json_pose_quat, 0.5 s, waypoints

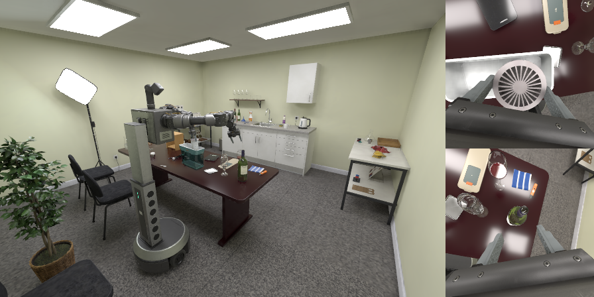R 579 -531 1191, 44 -8 -89, 43 -85 29, 70. L 606 84 1108, 16 -7 -99, -40 -92 0, 99. Base. Camera -829 -1453 1634, 75 59 -29, 61 -79 -1
{"right": {"position": [0.579, -0.531, 1.191], "rotation": [0.099, 0.939, 0.252, 0.210], "gripper": 0.070}, "left": {"position": [0.606, 0.084, 1.108], "rotation": [0.017, 0.976, -0.201, 0.084], "gripper": 0.099}, "base": [0.000, 0.000, 0.000]}

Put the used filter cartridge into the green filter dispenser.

{"right": {"position": [0.578, -0.531, 1.191]}, "left": {"position": [0.604, 0.083, 1.025], "rotation": [0.017, 0.976, -0.202, 0.085], "gripper": 0.094}}
